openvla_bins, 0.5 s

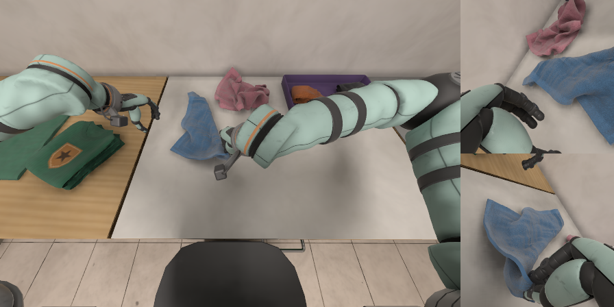R -1 -2 416, 0 52 85, -43 -77 47, 0, tips 11 35 104, 18 39 105, 4 40 105. L -232 -90 446, -1 52 85, -33 80 -49, 40, tips 13 -13 104, 18 -65 105, 3 -65 105. Base. Head 0 45. Camera 1265, 0 -53 -85

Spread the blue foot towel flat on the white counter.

128 128 128 128 128 128 0 128 128 128 128 128 128 128 128 128 146 143 143 126 145 155 97 128 124 128 128 132 128 128 131 128 128 128 128 128 128
